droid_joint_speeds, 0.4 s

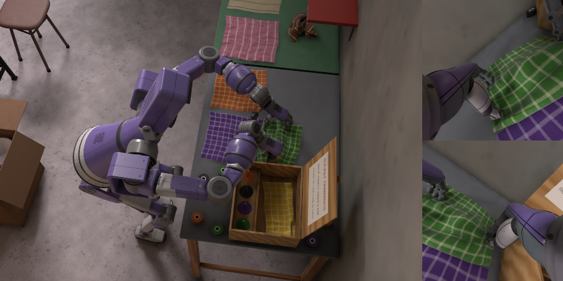R joints 124 7 -87 86 50 -89 84, 598 79 839, 0 -1 -100, 99 -10 0, 0, tips 15 32 124, 21 45 124, 4 45 124, -12 47 122. L joints 108 58 -73 100 58 -63 40, 616 254 797, 0 0 -100, -100 10 0, 66, tips 15 -6 124, 21 -87 125, 4 -87 125, -13 -88 121. Torso joints 267. Base. Camera 481 -859 2583, -7 49 -87, 99 14 -1

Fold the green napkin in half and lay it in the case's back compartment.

[0.00, 0.00, 0.00, -0.01, 0.00, 0.00, 0.00, 1.00, 0.000, 0.000, 0.000, 0.000, 0.000, 0.000, 0.000, 0.000, 0.000, 0.000, 0.000, 0.000, -0.03, -0.01, -0.01, -0.02, -0.02, 0.03, 0.00, 0.31, 0.002, -0.003, 0.002, 0.000, 0.000, 0.000, 0.000, -0.003, 0.002, 0.000, 0.000, 0.000, 0.000, 0.000, 0.000, 0.000]
